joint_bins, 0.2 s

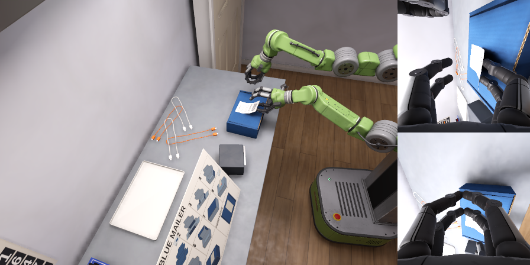R joints 5 28 52 33 33 -111 -136, 718 -272 165, 37 -9 -93, -90 23 -38, 0, tips 18 -8 146, 18 5 146, -18 7 146, -18 -7 146. L joints -35 7 46 51 -12 -50 41, 694 -141 142, 87 -25 -43, -41 12 -90, 53, tips 19 41 145, 18 -29 147, -18 -29 147, -18 40 145. Torso joints 688. Base. Camera 772 744 1036, 15 -59 -79, -99 -13 -9

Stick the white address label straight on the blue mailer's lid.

128 128 128 128 128 128 128 1 128 128 128 128 128 128 128 128 128 128 128 128 128 130 129 127 130 126 127 119 128 130 128 128 127 128 128 126 128 128 130 128 128 128 128 128
